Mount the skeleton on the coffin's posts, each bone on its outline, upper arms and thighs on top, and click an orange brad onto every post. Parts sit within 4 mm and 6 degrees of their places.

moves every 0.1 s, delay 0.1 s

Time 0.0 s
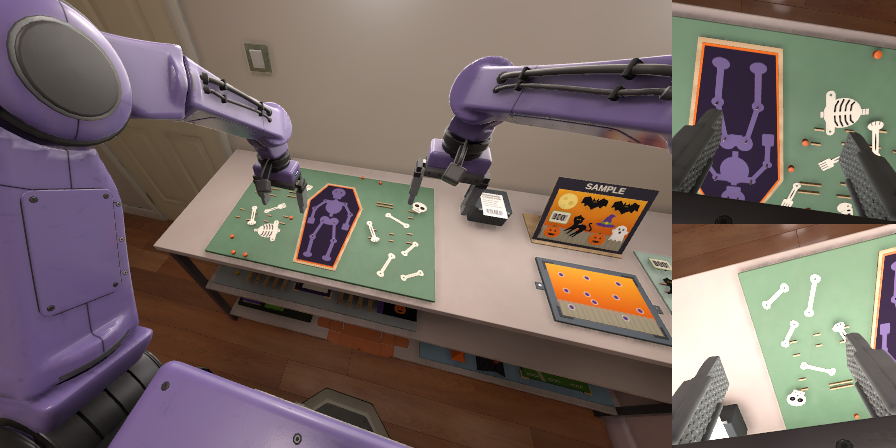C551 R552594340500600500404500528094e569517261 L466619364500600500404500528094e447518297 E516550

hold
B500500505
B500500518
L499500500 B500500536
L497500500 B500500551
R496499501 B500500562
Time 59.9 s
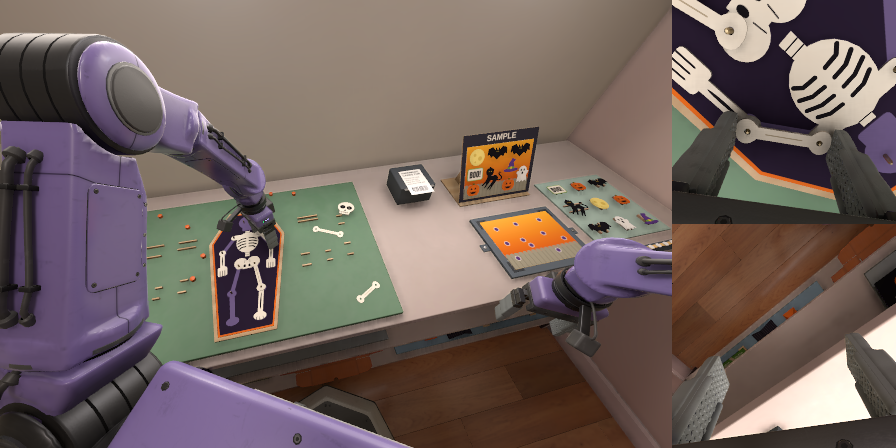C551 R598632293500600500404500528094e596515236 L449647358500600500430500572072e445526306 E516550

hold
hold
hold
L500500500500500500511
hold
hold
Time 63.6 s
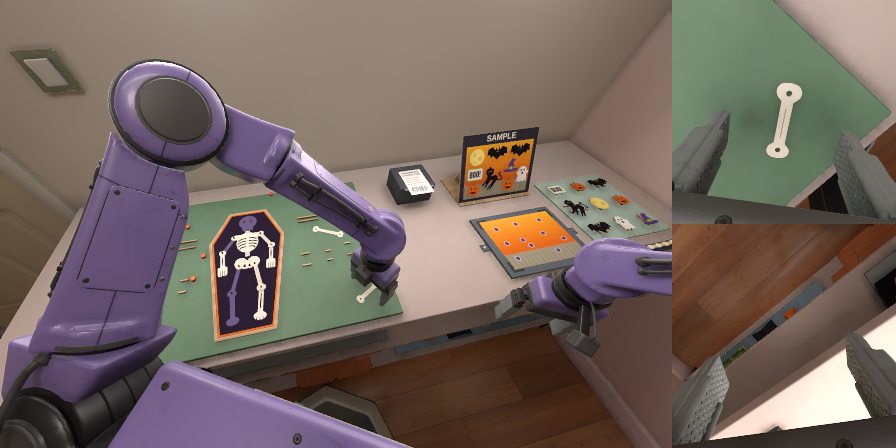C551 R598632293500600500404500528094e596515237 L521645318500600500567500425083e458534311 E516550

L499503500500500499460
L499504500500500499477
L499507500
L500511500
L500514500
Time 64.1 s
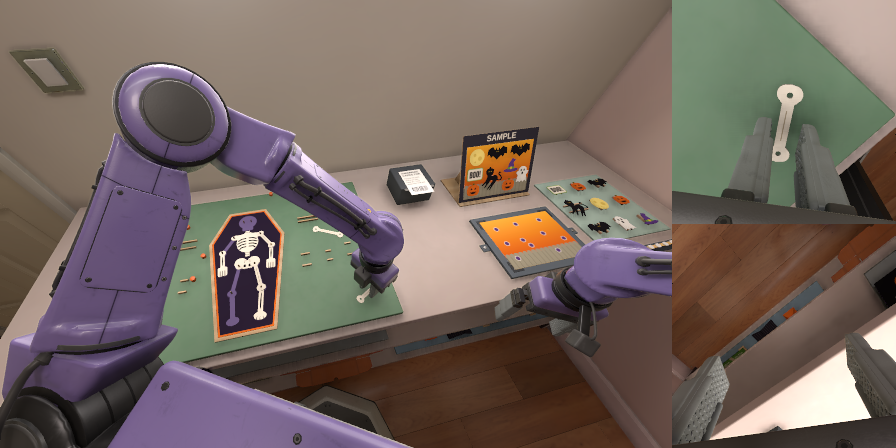C551 R598632293500600500404500528094e596515237 L521646318501600500566499425022e459535311 E516550

L500513500
L500510500
L500505500
hold
hold
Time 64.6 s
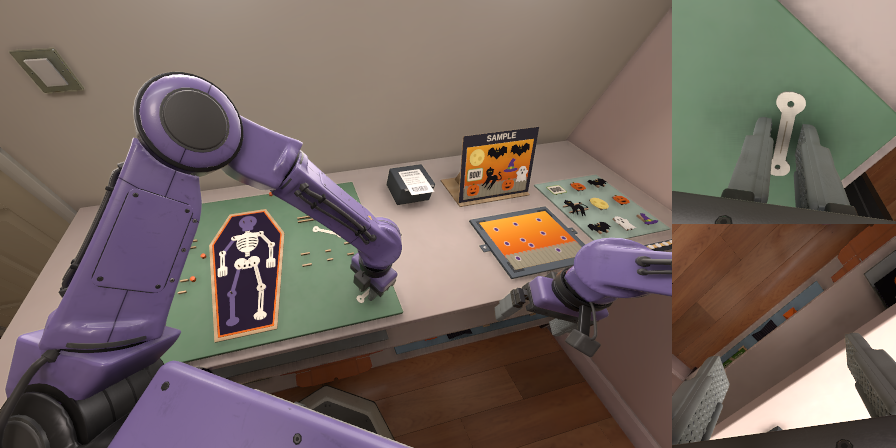C551 R598632293500600500404500528094e596515237 L521651318501600500566500425022e461537312 E516550

L500501500500500500478
hold
hold
hold
L500494499
L500480499
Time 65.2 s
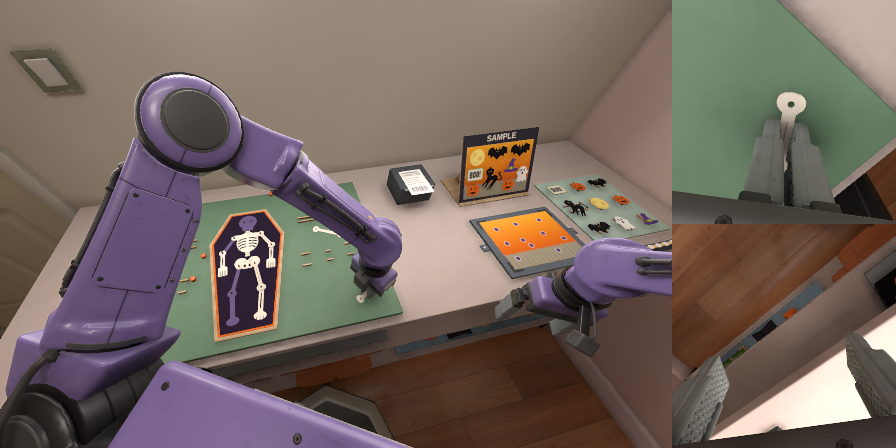C551 R598632293500600500404500528094e596515237 L521651318500600500566500425009e461537312 E516550

L492471503500498500500
L478471508500496500500
L458479514500493500500
L441489521499491500500
L430495525499490500500
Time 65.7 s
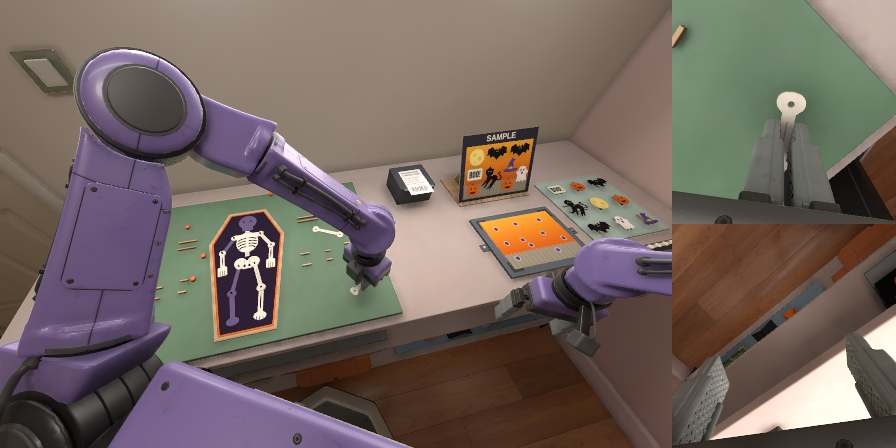C551 R598632293500600500404500528094e596515237 L514641320501600500569500428009e451531310 E516550

L424499527499490501500
L422500527500489501500
L422501527500489501500
L423501526500489501500
L423501527500489501500
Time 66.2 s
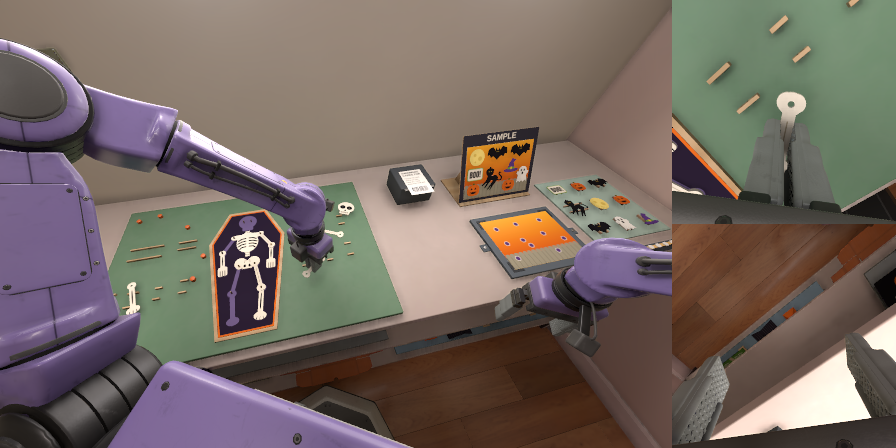C551 R598632293500600500404500528094e596515236 L483640332501600500580499440009e425529306 E516550

L422501527500489501500
L422500527500489501500
L421500527500489501500
L422501528500489501500e459518476
L427504526500490501500e467519481
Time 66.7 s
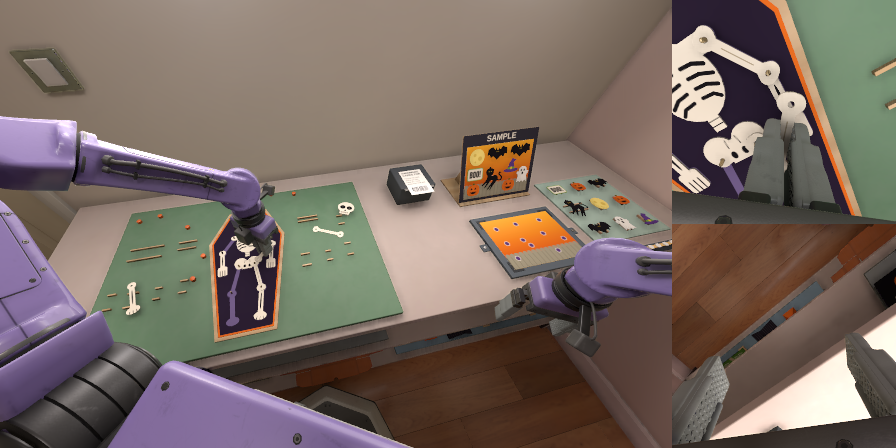C551 R598632293500600500404500528094e596515236 L450640343502600500588498453009e401534297 E516550

L436509522500491501500e475518487
L451512517500493501500e484514494
L467512511500495502500e491511499
L481509507501497502500e496507501
L491505503501498501500e499503501
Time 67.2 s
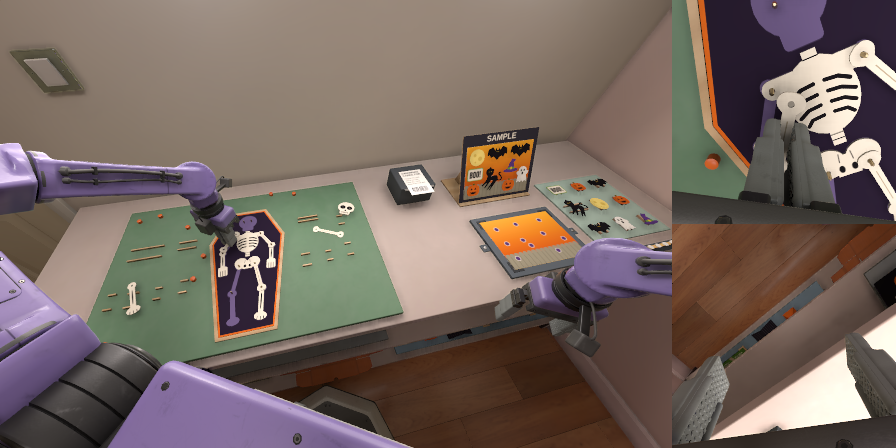C551 R598632293500600500404500528094e597515237 L425644352502600499594498465009e391542291 E516550

L497502501
hold
hold
L500502500
L500504500
L500506500
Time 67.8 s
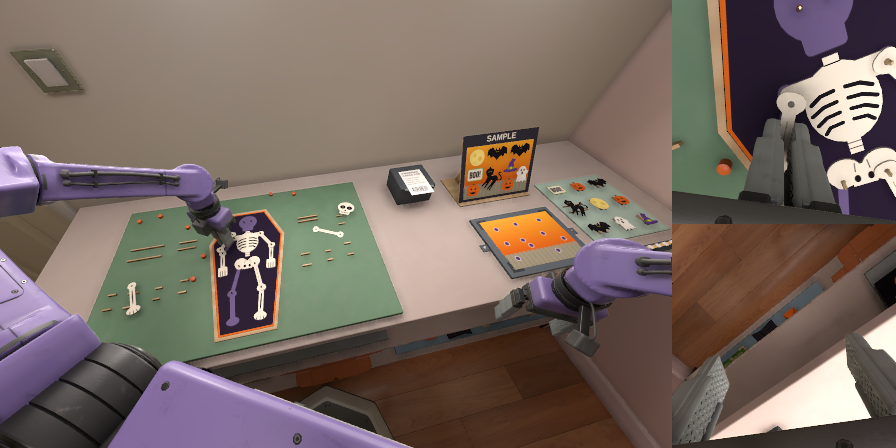C551 R598632293500600500404500528094e596515237 L423645353501600500594499466009e390542291 E516550

L500507500
L500508500
L500508500
L500506500
hold
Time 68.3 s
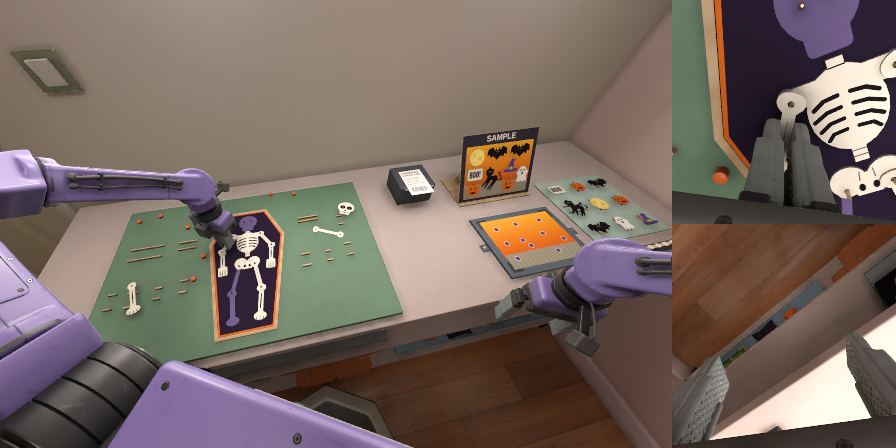C551 R598632293500600500404500528094e596515237 L423648353501600500594499466009e390544293 E516550

hold
hold
L500500500500500501513
hold
hold
hold
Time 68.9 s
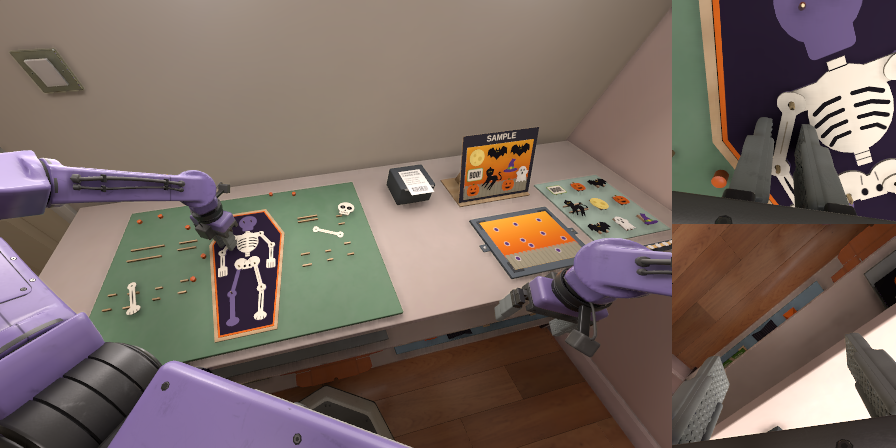C551 R598632293500600500404500528094e596515237 L423649353500600500594500466022e391544293 E516550

L500495500
L500485500
L500477500
L500475500
L500481499
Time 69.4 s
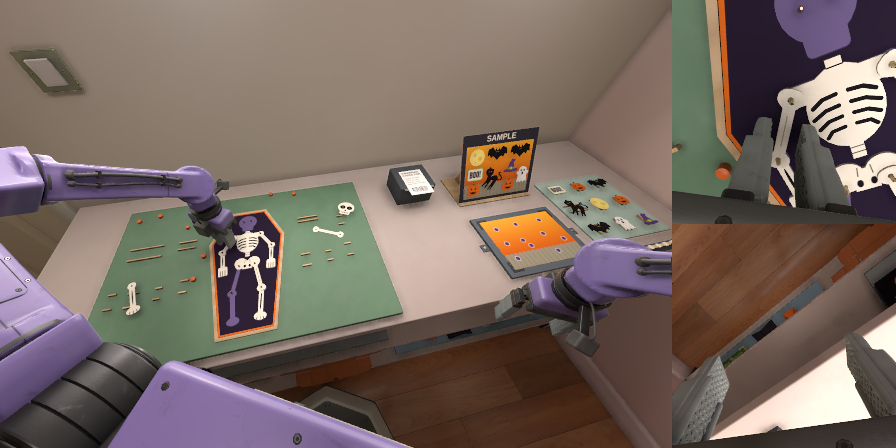C551 R598632293500600500404500528094e596515236 L423645353500600500594500466022e391542292 E516550

hold
hold
L500500500
hold
hold
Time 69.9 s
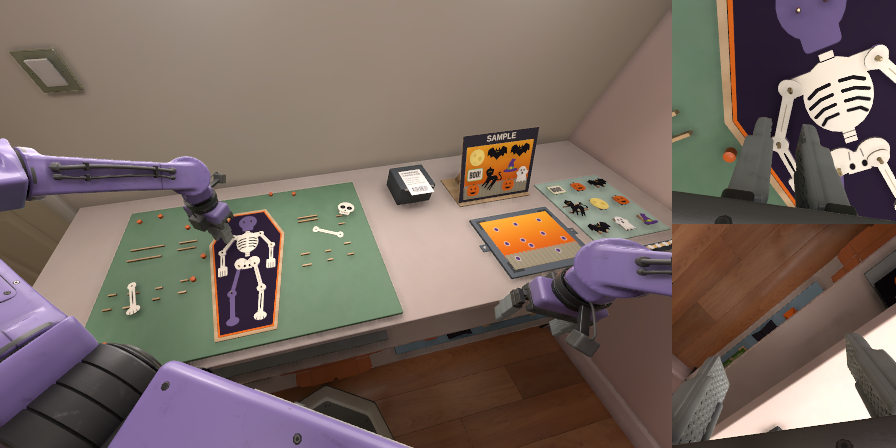C551 R598632293500600500404500528094e596515237 L423640353500600500594500466022e391540290 E516550

B500500495
B500500481
L501500500 B500500462
R502500499 L502499501500501500500 B500500448
L503499500 B500500446
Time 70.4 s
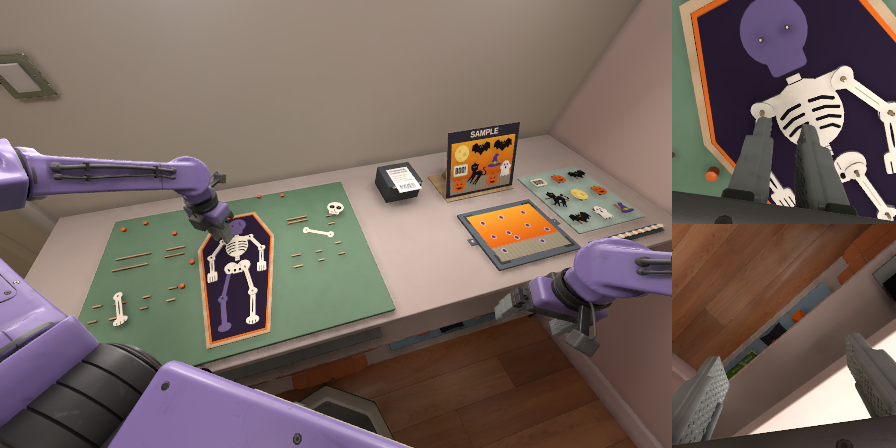C551 R598632293500600500404500528094e597515239 L423641353500600500594500466022e390540288 E516550

B500500455
B500500473
hold
R497500501 L497501500
R498500501
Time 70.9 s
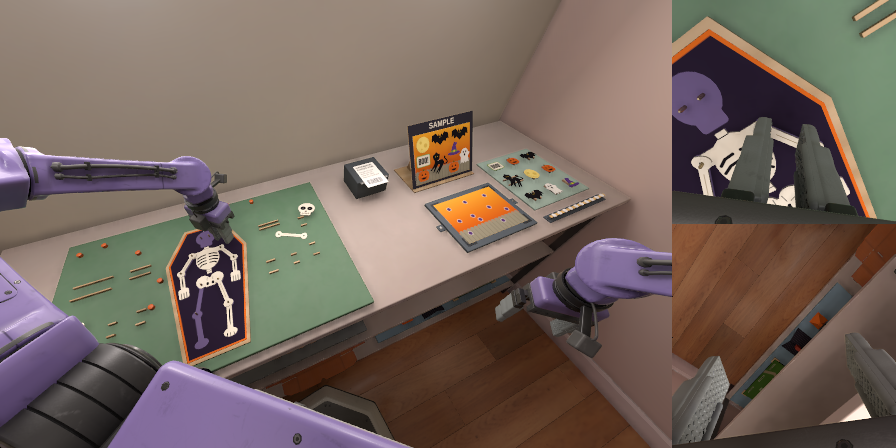C551 R598632293500600500404500528094e597515236 L423640353500600500594500466022e391540290 E516550

hold
hold
hold
hold
L511500508499498500540
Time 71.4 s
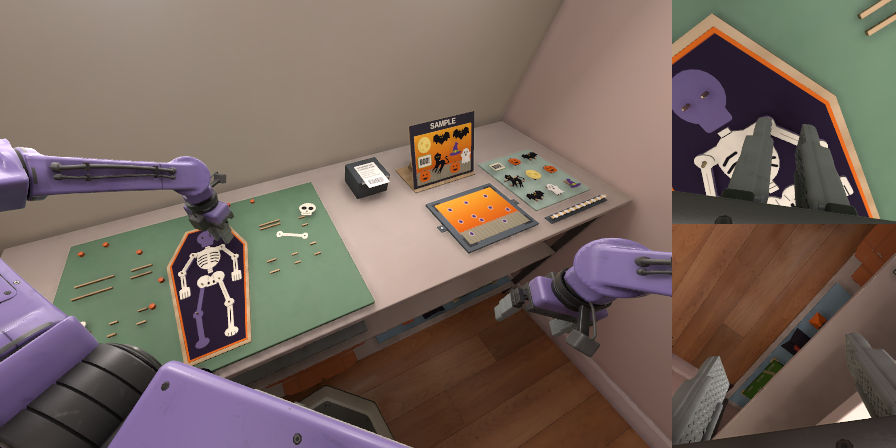C551 R598632293500600500404500528094e596515237 L423640353500600500594500466022e390540290 E516550

L525500518499496500540
L541500529498493501534
L553500536497492501500
L559500540497491501500
L562500541497491501500
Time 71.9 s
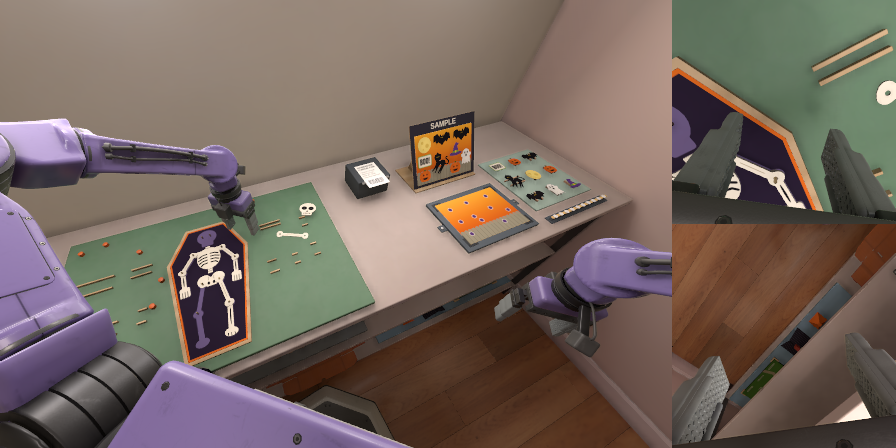C551 R598632293500600500404500528094e596515237 L436640363499600497596500473064e401539301 E516550

L562500541498491501500
L562500541498491501500
L562501542498490501500
L561503541498490501500
L554510536498492500500
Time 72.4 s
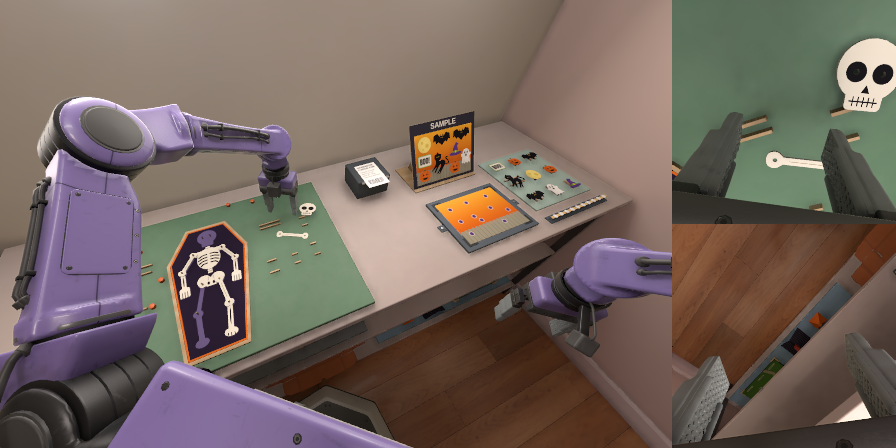C551 R598632293500600500404500528094e596515237 L463641381497600492599502487064e427545318 E516550

L543515528499493500500
L526513517
L512506508500498500500
L503501503
hold
